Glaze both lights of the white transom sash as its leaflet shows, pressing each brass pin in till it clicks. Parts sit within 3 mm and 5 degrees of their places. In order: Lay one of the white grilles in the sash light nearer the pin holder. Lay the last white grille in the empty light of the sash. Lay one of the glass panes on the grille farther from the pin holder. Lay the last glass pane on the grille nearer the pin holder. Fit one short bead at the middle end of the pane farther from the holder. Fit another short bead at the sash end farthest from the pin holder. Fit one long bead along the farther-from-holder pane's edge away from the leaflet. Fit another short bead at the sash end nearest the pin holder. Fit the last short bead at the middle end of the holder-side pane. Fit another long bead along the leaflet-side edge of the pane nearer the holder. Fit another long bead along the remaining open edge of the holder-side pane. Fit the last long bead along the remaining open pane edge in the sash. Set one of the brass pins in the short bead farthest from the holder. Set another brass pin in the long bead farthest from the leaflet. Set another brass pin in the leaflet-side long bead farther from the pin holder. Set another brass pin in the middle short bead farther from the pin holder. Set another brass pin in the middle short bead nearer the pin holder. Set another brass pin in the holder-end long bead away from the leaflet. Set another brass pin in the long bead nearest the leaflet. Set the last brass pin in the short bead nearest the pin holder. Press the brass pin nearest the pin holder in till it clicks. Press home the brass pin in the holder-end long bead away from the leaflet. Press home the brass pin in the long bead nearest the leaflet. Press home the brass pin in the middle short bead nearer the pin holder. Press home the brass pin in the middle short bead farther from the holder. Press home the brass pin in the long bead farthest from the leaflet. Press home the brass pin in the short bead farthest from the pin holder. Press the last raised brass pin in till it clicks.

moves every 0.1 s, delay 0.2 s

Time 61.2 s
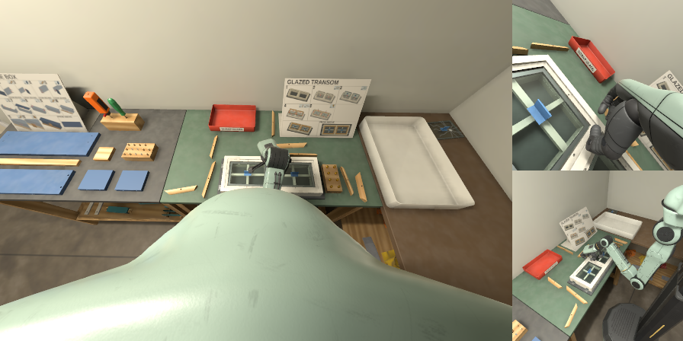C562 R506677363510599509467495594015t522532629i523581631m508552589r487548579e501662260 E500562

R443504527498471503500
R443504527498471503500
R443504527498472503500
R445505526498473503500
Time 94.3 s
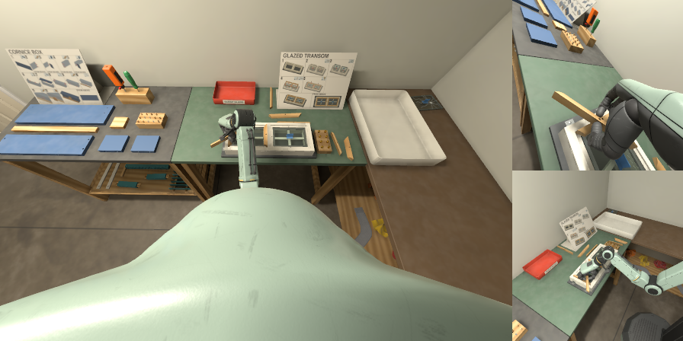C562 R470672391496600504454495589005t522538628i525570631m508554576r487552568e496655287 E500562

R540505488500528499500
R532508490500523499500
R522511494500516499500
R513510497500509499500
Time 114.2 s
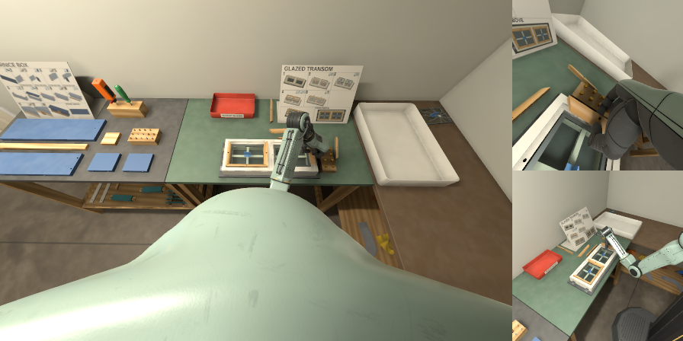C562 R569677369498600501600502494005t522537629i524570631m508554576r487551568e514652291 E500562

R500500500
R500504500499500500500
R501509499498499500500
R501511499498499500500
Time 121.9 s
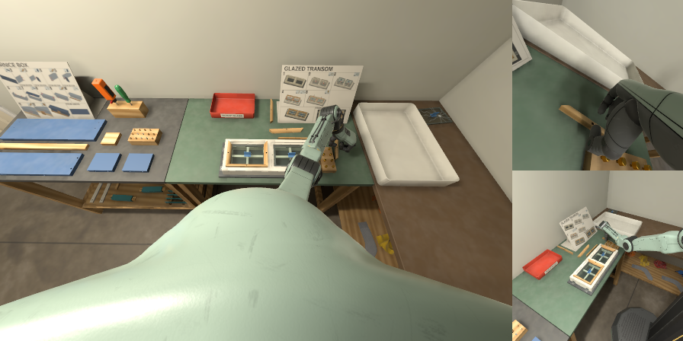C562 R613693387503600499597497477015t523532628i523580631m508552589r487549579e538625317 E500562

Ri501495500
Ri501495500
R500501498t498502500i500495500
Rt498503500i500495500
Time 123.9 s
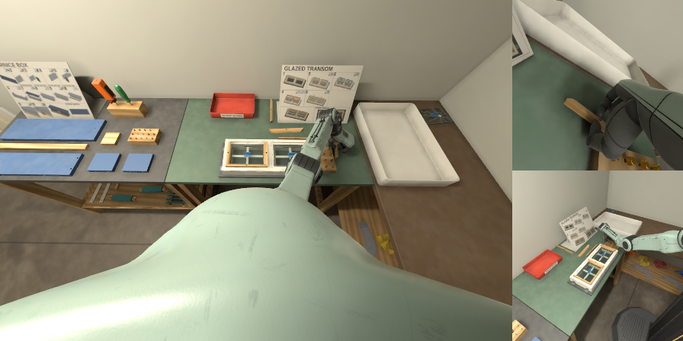C562 R613694387503600499597496477005t524537628i525569631m508553577r487550568e538625317 E500562

hold
R500498499
R500491499e499494498
R500483500e499485499
R500477501t499503499m500501500r499501500e499481499
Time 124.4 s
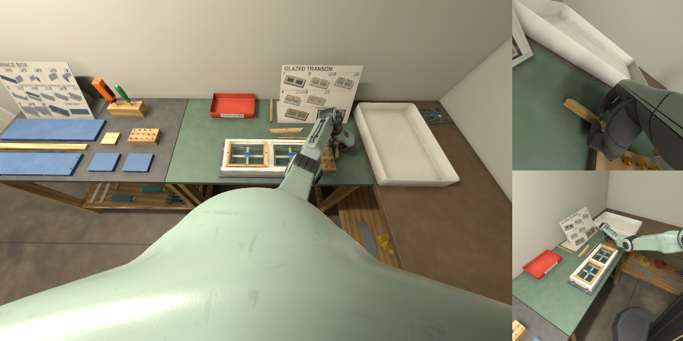C562 R613693387503600499597497477005t524537628i525570631m508553576r487551568e538624316 E500562

R499476500t500502500i500497498m500501501r500500501e499483499
R500480500m500500503r500499503e499483499
R500488500m500499504r500499504e500481500
Rm500499504e500486501
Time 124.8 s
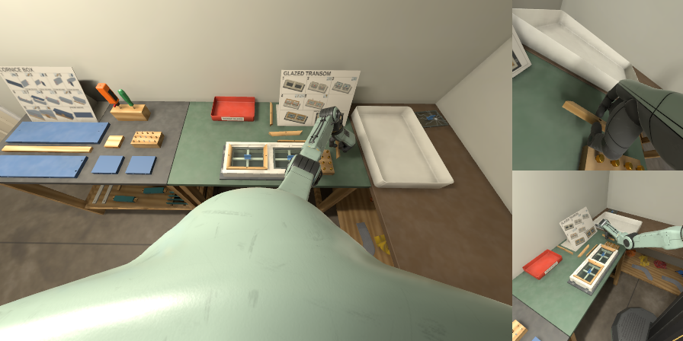C562 R613691387503600499597497477005t523537629i524569631m508554577r486551568e538625316 E500562

hold
hold
hold
hold
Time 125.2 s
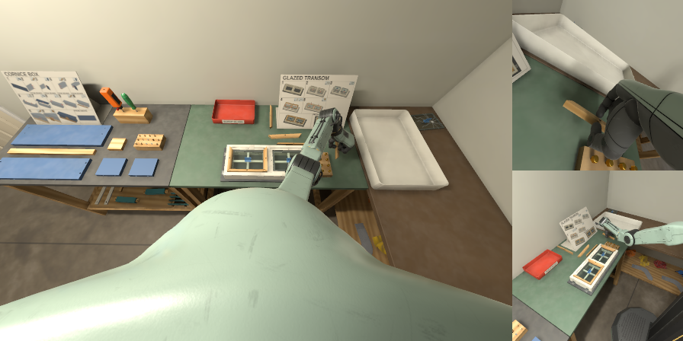C562 R613694387503600499597497477005t523537629i524569631m508553581r486550572e538625317 E500562

R495492499501499500500m500500501r500499501
R489485498501498500500
R480485496500496499500
R472487494499494499500
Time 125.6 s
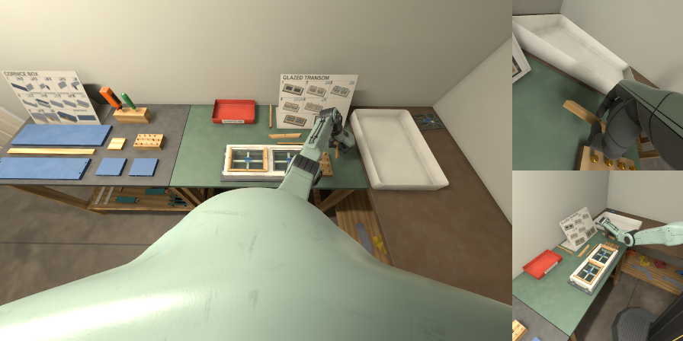C562 R610691387503600500598497478005t523537629i524569631m508553582r486549572e536629314 E500562

R466489492499493500500t501503499i501496498m500500499r500501499
R459490491500492500500t501504498m500500498r500501498
R453492490500491500500m500500497
R447495489500489500500t500505498i500495498m500500497r500501497
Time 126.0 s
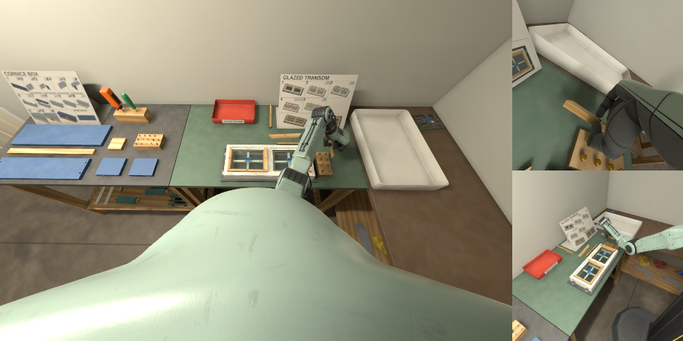C562 R596685384504600500599496489005t523537629i525569631m508553581r486550572e526640306 E500562

R442496488500488500500m500501497
R439498487499488500500m500501497r500501498
R439500487499487500500i501495497r500501498
R439503487500487500500
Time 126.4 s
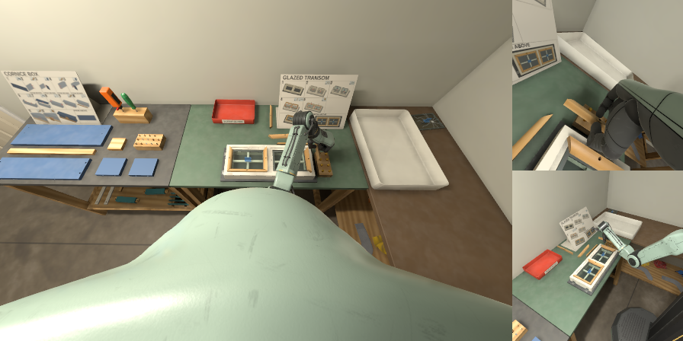C562 R571683379505600502600495506005t523537629i524569631m508554577r486551569e513651293 E500562

R438505487500488500500
R442507488499488501500
R449509489499489501500
R462511492500492501500
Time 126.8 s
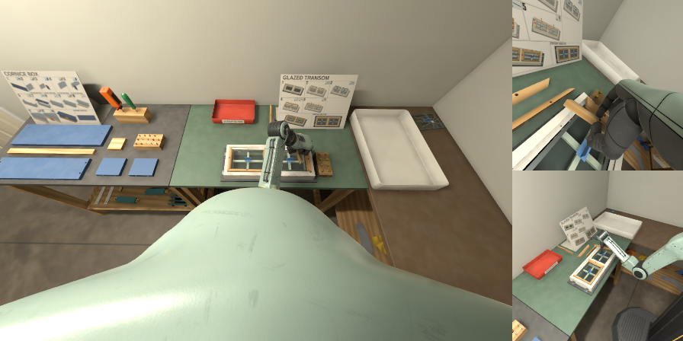C562 R548684374506600503597493522005t523537629i524569631m508554576r486552567e503658280 E500562

R476512495500495501500
R488509498i501496498
R495504500t500503499i500497498m500500501r500499501
R499501500t500502499m500500503r500499503
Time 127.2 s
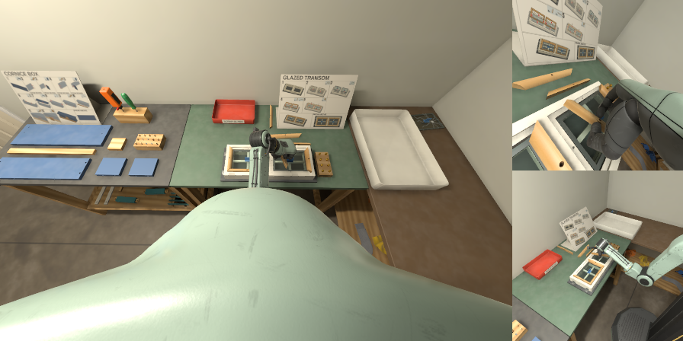C562 R533689371506600503594494533005t523537629i524569631m508554576r486552567e500660274 E500562

Rm500499504r500498504
Rm500499504
R501502500499501498500i500498499r500499502
R501504501497502496500
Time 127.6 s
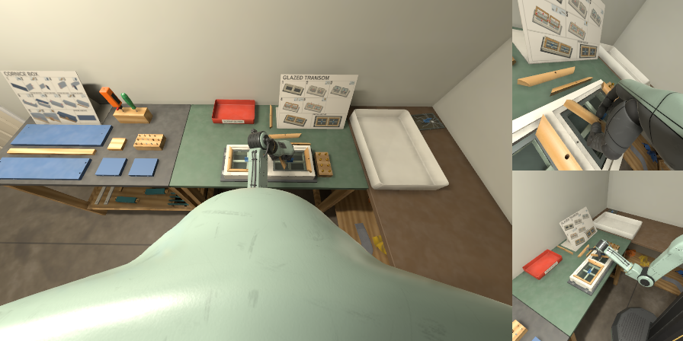C562 R533689371505600503594494533005t523537629i524569631m508553580r486550571e500660274 E500562

R500508501497503495500
R500512501498503495500
R500513500498502497500
R500510500m500500501r500500501
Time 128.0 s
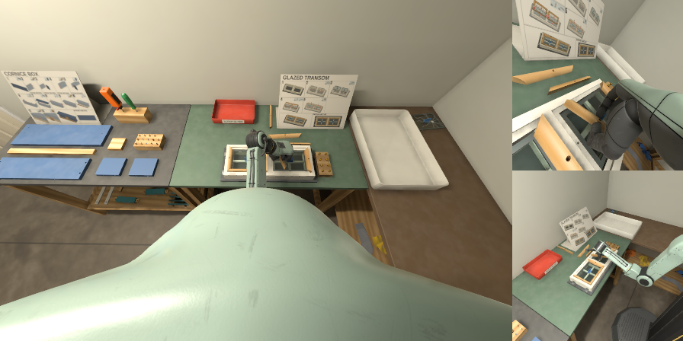C562 R533692371511599499595490530005t523537629i524569631m508553581r486550572e499659275 E500562

R500506500t500501500i500499500
Rt500499500i500501500m500500499r500500499
R500501499m500500499r500500499
Rt500499500
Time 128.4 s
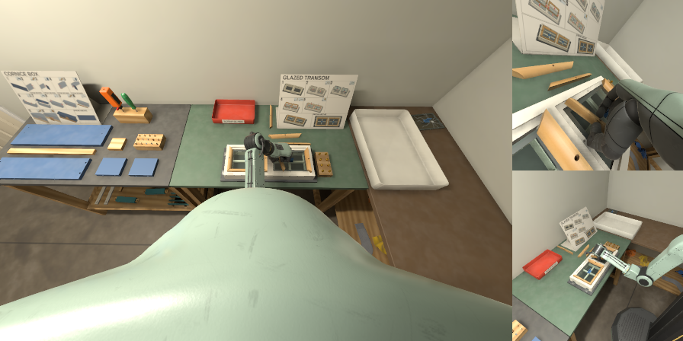C562 R533696372513599498595489529005t523537629i524569631m508552582r486550573e499659276 E500562

Rt500499500i500502500
Rt500498500i500503500
Rt500495500i499506500m500500502r500500502
Rt500497500i499507500m500500505r500499505
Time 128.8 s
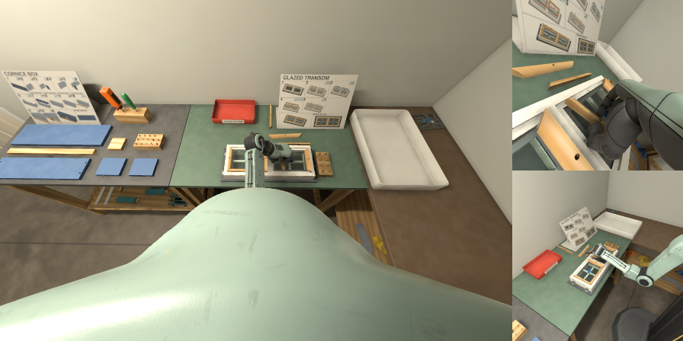C562 R533696371512599498595489529007t523535629i524571631m508552581r486550572e499659275 E500562

Rt499499500m500500506r500499506
Rm500500505r500499505
Rt499500500m499500504r500500503
hold
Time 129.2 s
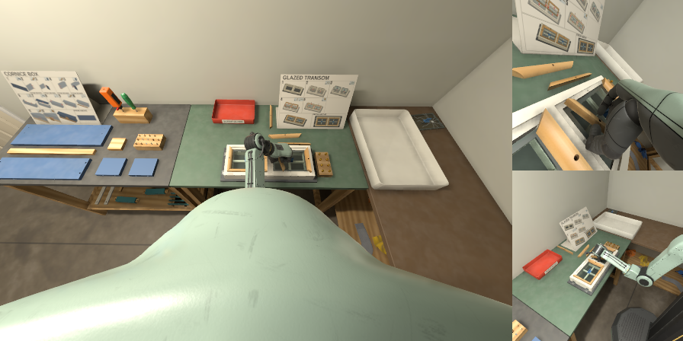C562 R533696371512599498595489529013t523533629i523578631m508552586r486549577e499659275 E500562

Rr500500501
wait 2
R500497500
R500493500t500498500i500501499
R500489500t500495500i500504499
